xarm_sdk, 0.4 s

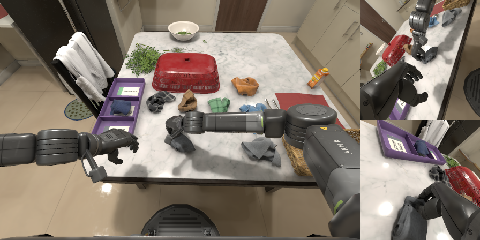R 458 30 16, 0 1 -100, 77 64 0, 0, tips 15 43 122, 20 59 125, 4 57 125, -12 54 122, -28 55 109. L 302 180 146, 0 0 -100, -77 64 0, 40, tips 15 -19 124, 21 -74 125, 4 -74 125, -13 -75 121, -28 -77 110. Base. Head 0 52. Camera 76 2 644, 60 0 -80, 0 -100 0
right.set_servo_cartesian([458.0, 30.0, 15.7, 179.9, -0.3, 129.8])
right.set_gripper_position(3)
right.move_thumb(15.3, 42.6, 122.0)
right.move_index(20.2, 58.8, 125.2)
right.move_middle(3.8, 57.0, 124.5)
right.move_ring(-12.2, 53.7, 121.7)
right.move_little(-27.7, 55.3, 109.4)
left.set_servo_cartesian([301.5, 180.0, 146.4, -180.0, -0.2, -129.8])
left.set_gripper_position(355)
left.move_thumb(15.2, -19.1, 124.0)
left.move_index(20.8, -74.4, 125.4)
left.move_middle(4.3, -74.0, 125.0)
left.move_ring(-12.6, -74.9, 121.4)
left.move_little(-28.0, -76.9, 109.6)
base.move(0.0, 0.0, 0.0)
head.move(0.0, 51.9)

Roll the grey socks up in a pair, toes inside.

right.set_servo_cartesian([456.9, 27.9, 40.5, 180.1, -0.3, 130.3])
right.set_gripper_position(0)
right.move_thumb(19.3, 67.6, 110.0)
right.move_index(19.4, 40.9, 118.2)
right.move_middle(4.5, 47.8, 120.9)
right.move_ring(-12.2, 51.9, 121.7)
right.move_little(-27.7, 54.3, 109.4)
left.set_servo_cartesian([302.3, 179.7, 146.2, -180.0, -0.2, -129.8])
left.set_gripper_position(351)
left.move_thumb(15.4, -19.0, 124.0)
left.move_index(20.8, -74.6, 125.4)
left.move_middle(4.3, -73.6, 125.0)
left.move_ring(-12.7, -75.3, 121.4)
left.move_little(-28.0, -77.3, 109.6)
base.move(-0.2, 0.2, 0.0)
head.move(-0.1, 51.8)
